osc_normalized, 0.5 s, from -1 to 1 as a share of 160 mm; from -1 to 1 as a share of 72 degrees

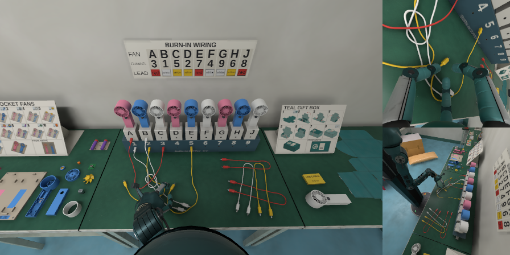R 375 110 57, 68 -31 -66, -6 -92 38, 28, tips 0 -22 152, 19 11 153, -19 11 153. Base. Head 0 46. Camera 111 0 726, 70 0 -72, 0 -100 0

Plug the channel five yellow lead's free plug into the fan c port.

[0.175, -0.085, -0.095, 0.007, -0.001, -0.019, 0.62, 0.000, 0.000, 0.000, 0.000, 0.000, 0.000, 0.000, 0.000, 0.000, 0.000, 0.000, 0.000, 0.000, 0.000]
